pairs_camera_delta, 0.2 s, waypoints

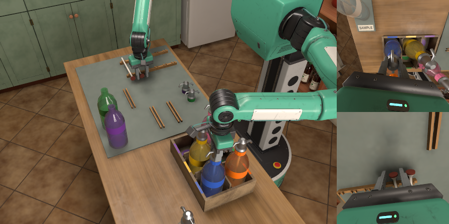R -132 -185 1621, 1 70 71, -92 29 -26, 37. L 149 130 1003, 1 70 71, -20 -69 69, 27. Base. Camera 1055, -2 -70 -71

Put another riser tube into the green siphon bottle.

R: position x=+0 y=+3 z=+3 rotation rx=-0.2 ry=-0.1 rz=+0.0 | L: position x=+0 y=+0 z=+1 rotation rx=+0.0 ry=+0.1 rz=-0.1 grip=-27 | base forward=+0 left=+0 turn_left=+0.0
